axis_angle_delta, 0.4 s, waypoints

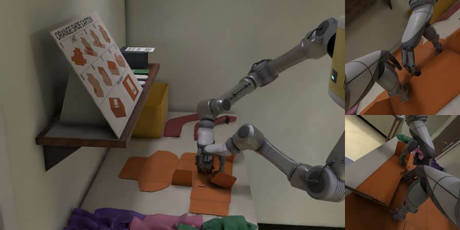R 535 -184 16, 3 2 -100, 14 99 3, 101, tips 9 -9 133, 25 108 135, 7 109 135, -11 109 131. L 539 -87 39, 21 -8 -97, -92 32 -22, 32, tips 14 -19 124, 16 -88 128, 7 -47 80, -10 -44 71. Base. Camera 672 1338 803, 0 -94 -35, -100 -1 1

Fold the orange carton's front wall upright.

right position: -0.4 -0.2 -2.0; rotation: -0.78 0.60 0.18 3.0; gripper: 10.4; thumb: 0.0 -0.2 0.0; index: 0.0 0.0 0.0; middle: 0.1 1.1 0.1; ring: 0.0 0.0 0.0
left position: 0.6 0.0 -1.8; rotation: -0.40 -0.84 0.36 1.4; gripper: 3.6; thumb: -0.1 0.4 0.4; ring: 0.0 0.0 0.0
base: 0.0 0.0 0.0
